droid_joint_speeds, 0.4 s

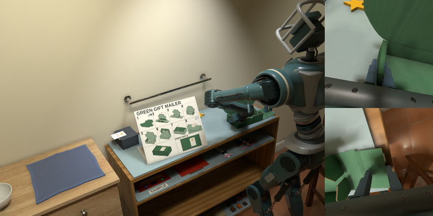R joints 56 52 -83 103 69 -70 55, 411 -221 794, 0 11 -99, -7 -99 -11, 34. L joints 69 26 -120 109 7 -74 112, 446 80 792, 72 -4 -69, -6 -100 0, 9. Torso joints 423. Base. Camera -778 1233 1765, 79 -42 -46, -50 -86 -7

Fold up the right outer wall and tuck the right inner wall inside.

[0.09, -0.11, 0.02, 0.06, -0.01, -0.17, 0.15, 0.77, 0.00, 0.00, 0.00, 0.00, 0.00, 0.01, 0.00, 1.00, 0.000, 0.000, 0.000, 0.000]
